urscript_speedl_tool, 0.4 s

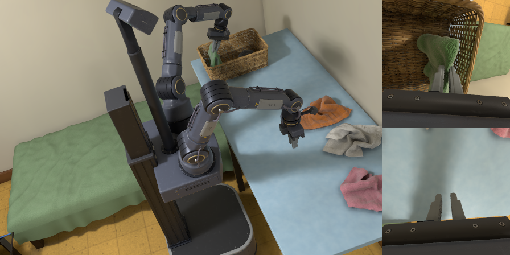R 139 1228 1106, 0 100 0, 26 0 -96, 16. L -148 1253 1888, -38 92 -11, -89 -40 -24, 8. Base. Camera 2201, -15 68 71, 98 22 0

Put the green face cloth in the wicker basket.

speedl(in_tool([0.000, 0.000, 0.000, 0.00, 0.00, 0.00]), a=5) # right
rq_move(218) # right
speedl(in_tool([-0.002, -0.081, 0.046, -0.13, 0.00, 0.00]), a=5) # left
rq_move(240) # left
set_base([0.000, 0.000, 0.000])
